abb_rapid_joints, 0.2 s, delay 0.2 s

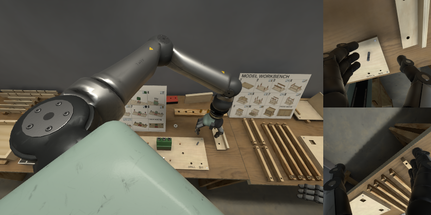R joints 101 59 -125 90 -64 5 31, 518 -433 121, 0 0 -100, 0 100 0, 126, tips 0 -75 145, 23 74 147, 0 74 147, -23 74 147. L joints 89 20 -109 92 -69 4 -92, 502 65 112, -8 -6 -99, 29 -96 4, 75, tips 0 50 145, 23 -43 147, 0 -43 147, -23 -42 147. Torso joints 857. Base. Head 42 53. Camera 112 48 735, 45 40 -80, 67 -75 0
T_ROB_R: MoveAbsJ [100.7,58.9,-124.6,90.5,-64.4,5.1,31.0], vmax, fine, tool0;
T_ROB_R: g_MoveTo 126.1;
T_ROB_R: Set_thumb [0.0,-75.4,145.1];
T_ROB_R: Set_index [23.0,73.7,146.7];
T_ROB_R: Set_middle [0.0,73.7,146.7];
T_ROB_R: Set_ring [-23.0,73.7,146.7];
T_ROB_L: MoveAbsJ [89.1,20.2,-108.7,92.0,-68.8,3.8,-91.5], vmax, fine, tool0;
T_ROB_L: g_MoveTo 75.2;
T_ROB_L: Set_thumb [0.0,49.9,145.4];
T_ROB_L: Set_index [23.0,-43.4,146.6];
T_ROB_L: Set_middle [0.0,-43.0,146.5];
T_ROB_L: Set_ring [-23.0,-42.2,146.7];
Set_torso [856.7];
Set_base [0.0,0.0,0.0];
Set_head [41.7,52.6];

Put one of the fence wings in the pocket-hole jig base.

T_ROB_R: Set_thumb [0.0,-75.3,145.1];
T_ROB_R: Set_index [23.0,73.6,146.8];
T_ROB_R: Set_middle [0.0,73.6,146.8];
T_ROB_R: Set_ring [-23.0,73.6,146.8];
T_ROB_L: MoveAbsJ [86.3,9.4,-108.2,75.1,-69.6,3.1,-82.2], vmax, fine, tool0;
T_ROB_L: g_MoveTo 70.4;
T_ROB_L: Set_thumb [0.0,45.2,145.4];
T_ROB_L: Set_index [23.0,-41.6,146.6];
T_ROB_L: Set_middle [0.0,-42.2,147.0];
T_ROB_L: Set_ring [-23.0,-42.6,146.9];
Set_base [-0.1,0.0,0.0];
Set_head [41.6,52.6];
